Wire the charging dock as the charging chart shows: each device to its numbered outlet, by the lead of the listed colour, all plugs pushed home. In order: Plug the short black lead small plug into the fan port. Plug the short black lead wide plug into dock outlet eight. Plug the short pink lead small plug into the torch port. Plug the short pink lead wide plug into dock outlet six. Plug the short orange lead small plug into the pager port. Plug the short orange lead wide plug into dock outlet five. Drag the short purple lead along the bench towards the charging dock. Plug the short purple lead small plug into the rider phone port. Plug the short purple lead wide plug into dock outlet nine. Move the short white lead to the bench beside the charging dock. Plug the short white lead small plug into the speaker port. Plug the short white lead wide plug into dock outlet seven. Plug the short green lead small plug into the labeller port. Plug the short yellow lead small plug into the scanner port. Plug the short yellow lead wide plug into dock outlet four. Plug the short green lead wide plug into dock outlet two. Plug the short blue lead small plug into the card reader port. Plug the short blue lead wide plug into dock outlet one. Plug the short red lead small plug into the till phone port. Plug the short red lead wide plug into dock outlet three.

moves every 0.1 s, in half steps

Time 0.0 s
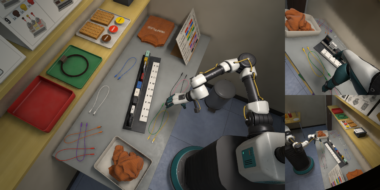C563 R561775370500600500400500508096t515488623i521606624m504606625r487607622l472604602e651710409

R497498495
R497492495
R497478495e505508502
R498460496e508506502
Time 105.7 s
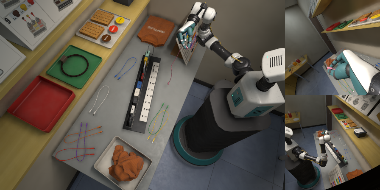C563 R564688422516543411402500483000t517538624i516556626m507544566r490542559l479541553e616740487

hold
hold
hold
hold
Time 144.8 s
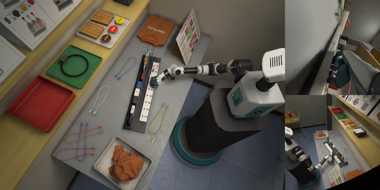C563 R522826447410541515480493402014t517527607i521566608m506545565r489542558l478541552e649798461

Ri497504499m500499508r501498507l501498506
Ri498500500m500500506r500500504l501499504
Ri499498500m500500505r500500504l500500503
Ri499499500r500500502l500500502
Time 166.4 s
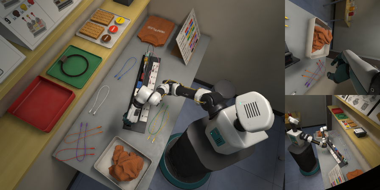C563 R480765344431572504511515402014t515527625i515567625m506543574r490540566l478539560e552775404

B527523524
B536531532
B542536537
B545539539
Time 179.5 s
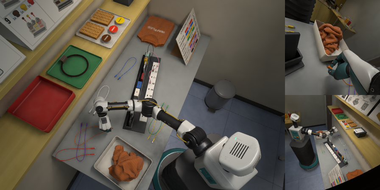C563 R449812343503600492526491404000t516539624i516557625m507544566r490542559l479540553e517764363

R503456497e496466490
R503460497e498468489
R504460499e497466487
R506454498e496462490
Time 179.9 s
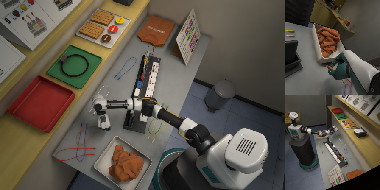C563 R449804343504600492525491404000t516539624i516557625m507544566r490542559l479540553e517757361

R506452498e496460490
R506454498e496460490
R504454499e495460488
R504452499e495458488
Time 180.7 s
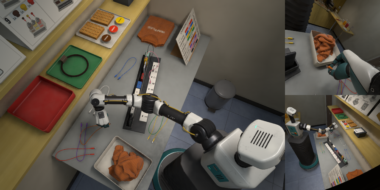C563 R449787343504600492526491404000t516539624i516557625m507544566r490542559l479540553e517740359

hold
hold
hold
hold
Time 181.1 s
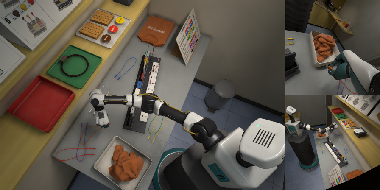C563 R450787343504600492526491404000t516539624i516557625m507544566r490542559l479540553e516738359

hold
hold
hold
hold
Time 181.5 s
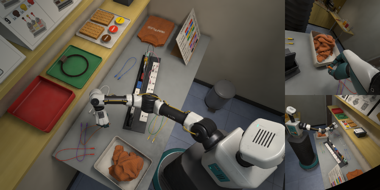C563 R449787343504600492526491404000t516539624i516557625m507544566r490542559l479540553e516738359

hold
hold
hold
hold
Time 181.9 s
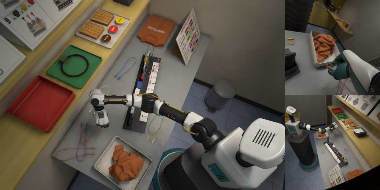C563 R449787343504600492526491404000t516539624i516557625m507544566r490542559l479540553e517738359

hold
hold
hold
hold
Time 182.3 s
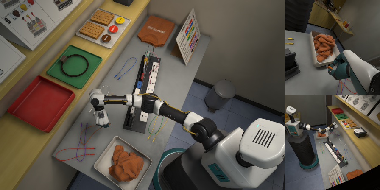C563 R449787343504600492526491404000t516539624i516557625m507544566r490542559l479540553e517738359

hold
hold
hold
hold
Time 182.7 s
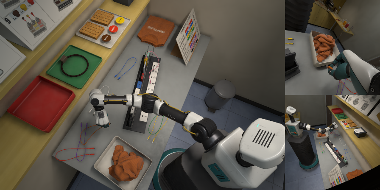C563 R449787343504600492526491404000t516539624i516557625m507544566r490542559l479540553e516738359

hold
hold
hold
hold
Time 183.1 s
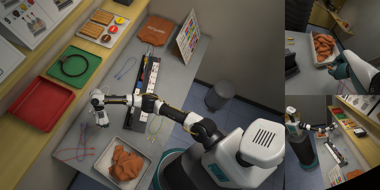C563 R449787343504600492526491404000t516539624i516557625m507544566r490542559l479540553e516738359

hold
hold
hold
Rt500505498i500496499m500500501r500500501l500500501
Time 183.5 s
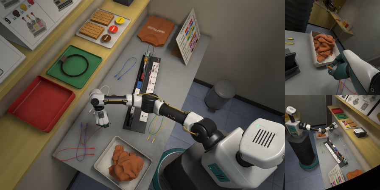C563 R449787343504600492526491404000t516539624i516557625m507544566r490542559l479540553e516738359

hold
hold
hold
hold
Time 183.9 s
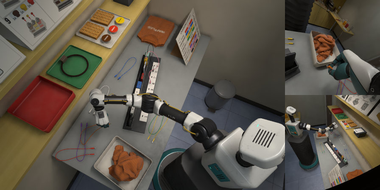C563 R449787343504600492526491404000t516539623i516558626m507544567r490542560l478540554e516738359

hold
hold
hold
hold
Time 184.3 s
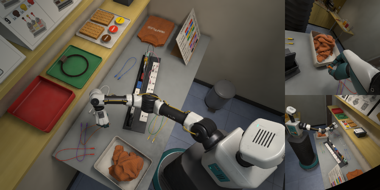C563 R449787343504600492526491404000t516539623i516558626m507544567r490542560l478540554e516738359

hold
hold
hold
hold
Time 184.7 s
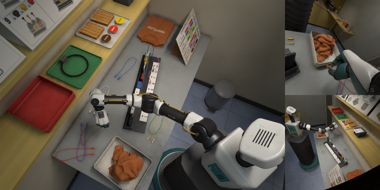C563 R449787343504600492526491404000t516539623i516558626m507544567r490542560l478540554e516738359

hold
R526476493509502489500
R549454487516502478500
R567440482523502472500
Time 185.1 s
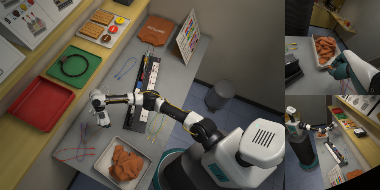C563 R455781342513599499524496403000t516539623i516558626m507544567r490542560l478540554e519736362

R571438481528502471500t500505499i501493498m500500499r500500499l501500499
R570438480530504474500t500506498i501492497m500500498
R565436478532506475500t500508498i501491497r500501498l500501498
R562434473531506478500t501509497i502490497m500501498r500501498
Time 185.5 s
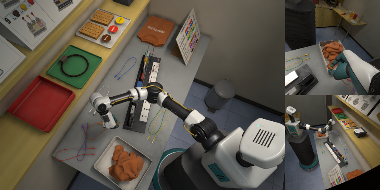C563 R469769339530593519522513403000t515539624i516557625m507544565r490542558l478541553e522728370

R558434469530508482500t501511496m500501498r500501498l500501498
R553434460522508486500i502489496m500501498r500501498
R546432455515510490500
R536428453506510492500
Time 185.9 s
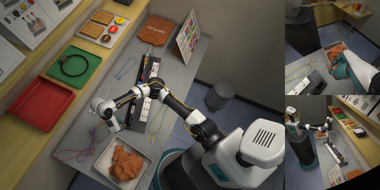C563 R478756332539587530518525405000t515540624i516557625m507545563r490543556l478542551e523719373

R529424454499512493500
R522420458492514491500
R518420463488516489500
R518422469485516486500
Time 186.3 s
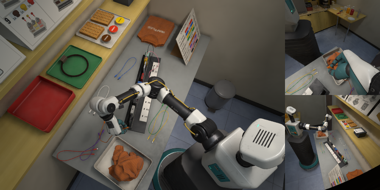C563 R483741324547586522511519402000t515540624i516557625m507545563r490543556l478542551e522717372

R517434474487516488500
R513456484491510489500
R506482492496504495500
Rt501507498i501492498m500500499
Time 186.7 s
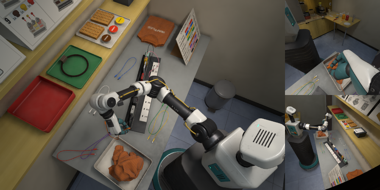C563 R485734321552584514506513401000t515540624i516557625m507545563r490543556l478542551e522715372

Rt500503499i500496499m500499500
R502498499m500499502r500499501l500500501
Ri501495498r500499502l501499502
Rm500500502
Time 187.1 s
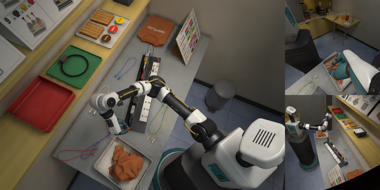C563 R485734321552584514506513401000t515539624i516557626m507544565r490542557l478541552e522715373

hold
hold
hold
hold
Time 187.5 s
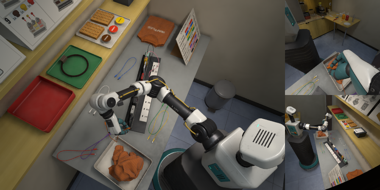C563 R485734321552584514506513401000t515539624i516557625m507545565r490542558l479541553e522715373

hold
hold
hold
hold
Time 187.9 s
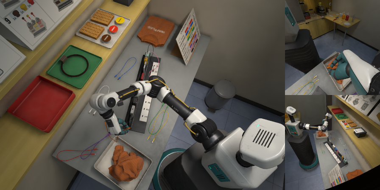C563 R485734321552584514506513401000t515539624i516557625m507545565r490542558l479541553e522715373

Rt501505499m500500501r500500501
hold
R503496497
R506482492496504495500
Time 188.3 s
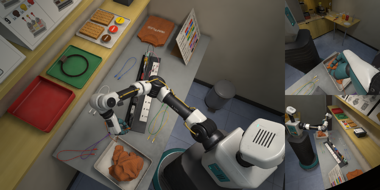C563 R485734321552584514506513401000t515539624i516557625m507545566r490542559l479541553e523715373

R509464487492508491500
R514448483490510488500
R517444483490512485500
R517444483490512485500
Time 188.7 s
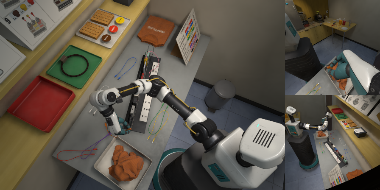C563 R488725318560580505499506400000t515539624i516557625m507545566r490542559l479541553e522713373

R518444484493512485500
R520442483494510487500
R520442483494510487500
R520444483495510488500
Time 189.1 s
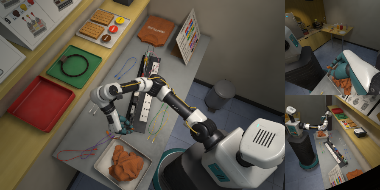C563 R491714314567574497492502400000t515539624i516557625m507545566r490542559l479541553e523712373

R520444483497510487500
R520444480497510487500
R520446477495508488500
R520448477496508490500
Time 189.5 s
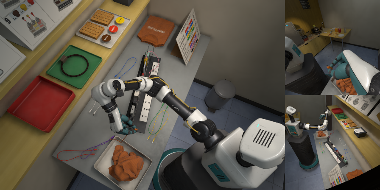C563 R495703311572569490486500401000t515539624i516557625m507545566r490542559l479541553e522712372

R517450477495508491500
R511466485496506493500
R506482492
hold
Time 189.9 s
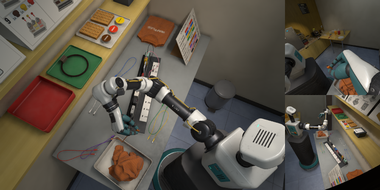C563 R497697308574566487483499401000t515539624i516557625m507545566r490542559l479541553e520712371

hold
R500498497
hold
hold
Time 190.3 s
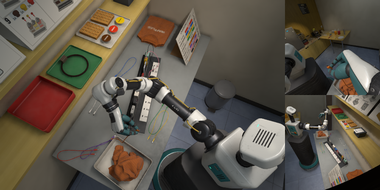C563 R497697308574565487483499401000t515539624i516557625m507545566r490542559l479541553e520712371

hold
hold
R508474488499504496500
R514452477496508493500
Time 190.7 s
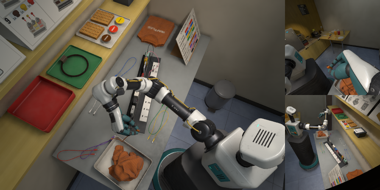C563 R498695307575564485481499402000t515539624i516557625m507545566r490542559l479541553e520713370

R519440470495510488500
R519440470495508488500
R521440472497508487500
R521438472497508487500
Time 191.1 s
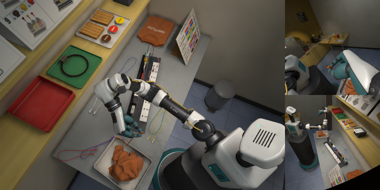C563 R502683302579558479475498403000t515539624i516557625m507545566r490542559l479541553e515714365

R521440472495510485500
R521440472495508485500
R521440472497508484500
R521440472498508486500
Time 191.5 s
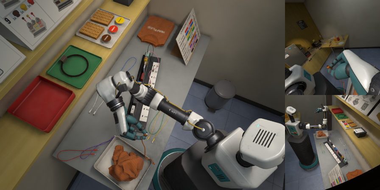C563 R505671296583549473469499405000t515539624i516557625m507545566r490542559l479541553e511715359

R519444473498508486500
R517450477498506486500
R511466485
R506484492
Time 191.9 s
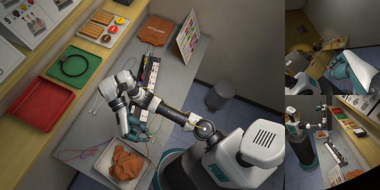C563 R508663293585543469466500406000t515539624i516557625m507545566r490542559l479541553e507713353

hold
hold
hold
hold
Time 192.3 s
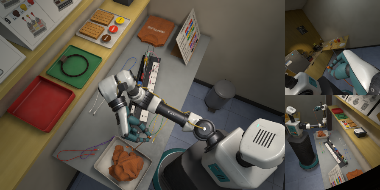C563 R508663293585542469466500406000t515539624i516557625m507545566r490542559l479541553e506713353

hold
R502498496
R500500497
hold
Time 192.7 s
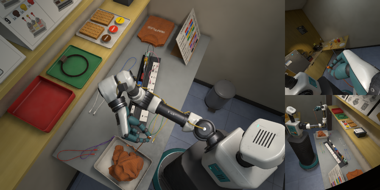C563 R508663292585542469466500406000t515539624i516557625m507545566r490542559l479541553e506714353

hold
R503496497
hold
hold
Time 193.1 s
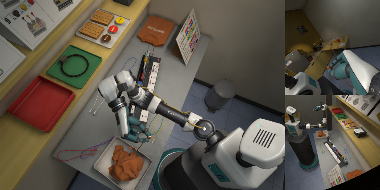C563 R508663292585542469466500406000t515539624i516557625m507545566r490542559l479541553e506714353

hold
hold
hold
hold
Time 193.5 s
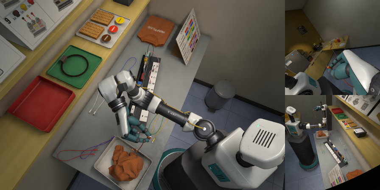C563 R508663292585542469466500406000t515539624i516557625m507545566r490542559l479541553e506714353

hold
hold
hold
hold
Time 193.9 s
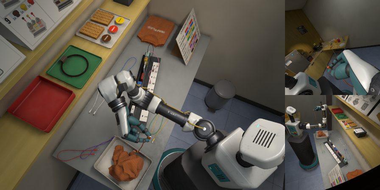C563 R508663292585542469466500406000t515539624i516557625m507545566r490542559l479541553e506714353

hold
hold
hold
hold
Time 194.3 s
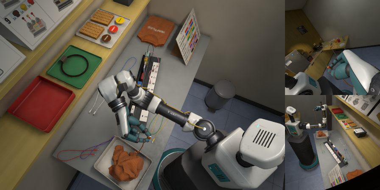C563 R508663292585542469466500406000t515539624i516557625m507545566r490542559l479541553e506714353

hold
hold
hold
hold
